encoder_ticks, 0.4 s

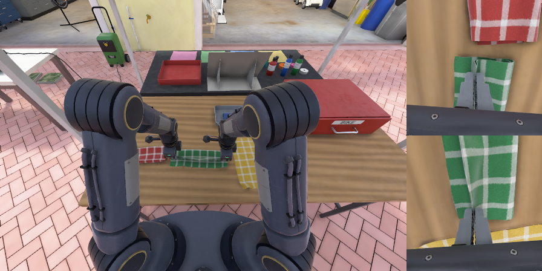R joints -45 45 -37 110 8 37 -78, 418 -102 45, 0 -2 -100, 100 -5 0, 3. L joints -37 42 -34 110 1 37 96, 430 145 45, 0 2 -100, 100 -4 0, 2. Torso joints 465. Base. Head 0 52. Camera 48 0 692, 62 0 -78, 0 -100 0
1532,2563,1625,3304,2144,2469,1156,3,1631,2526,1662,3298,2065,2469,3138,2,465,0,0,2048,2047,2635

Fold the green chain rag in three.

1551,2574,1649,3339,2156,2416,1147,4,1652,2536,1678,3335,2077,2413,3123,0,465,0,0,2048,2047,2634
